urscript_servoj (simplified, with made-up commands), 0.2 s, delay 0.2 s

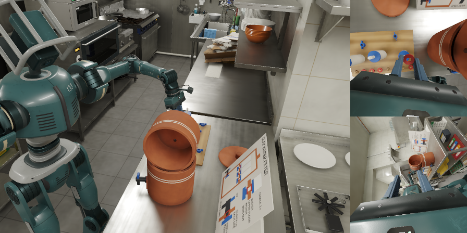R joints 114 122 -104 79 -16 100 5, 240 -539 360, 52 85 -5, -4 -4 -100, 46. L joints 123 100 -118 119 -99 79 22, 381 452 224, 33 0 -95, 2 -100 1, 27. Torso joints 489. Base. Camera 923 -566 919, -42 75 -51, 86 51 4
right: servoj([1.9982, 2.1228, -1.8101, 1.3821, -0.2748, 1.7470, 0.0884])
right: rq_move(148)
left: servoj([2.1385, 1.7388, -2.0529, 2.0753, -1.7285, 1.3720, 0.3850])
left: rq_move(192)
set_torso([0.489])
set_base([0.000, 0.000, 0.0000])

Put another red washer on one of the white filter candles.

right: servoj([1.9979, 2.1232, -1.8096, 1.3838, -0.2749, 1.7458, 0.0889])
left: servoj([2.1319, 1.7234, -2.0399, 2.0351, -1.6872, 1.4337, 0.3679])
left: rq_move(254)
set_base([0.001, 0.000, -0.0003])
